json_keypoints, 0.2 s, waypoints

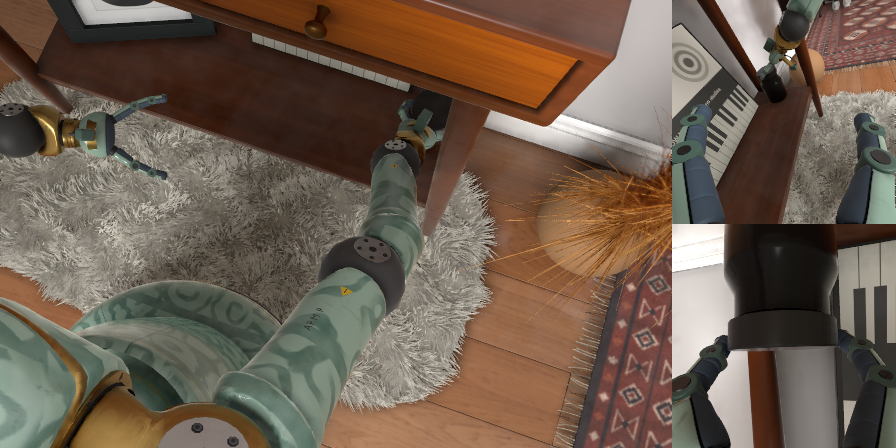R 585 -245 114, 77 -15 -63, 18 98 -2, 61, tips 0 -37 97, 0 35 97. L 380 81 249, 34 -92 -20, -88 -24 -40, 83, tips 0 50 96, 0 -49 97. Camera 201 -220 998, 19 6 -98, 33 -94 0
{"right": {"points": [493.3, -227.2, 188.9, 578.0, -284.9, 114.7, 592.3, -205.6, 113.2], "thumb": [0.0, -37.0, 96.9], "index": [0.0, 34.5, 97.0]}, "left": {"points": [339.1, 191.4, 272.9, 334.7, 68.5, 228.7, 425.8, 93.8, 270.1], "thumb": [0.0, 49.7, 96.4], "index": [0.0, -49.3, 96.7]}}

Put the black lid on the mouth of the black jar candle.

{"right": {"points": [494.4, -227.3, 188.8, 580.5, -277.7, 114.5, 592.3, -213.0, 113.4], "thumb": [0.0, -17.5, 95.9], "index": [0.0, 5.6, 92.0]}, "left": {"points": [339.0, 191.5, 272.9, 334.6, 68.7, 228.7, 425.7, 93.8, 270.1]}}
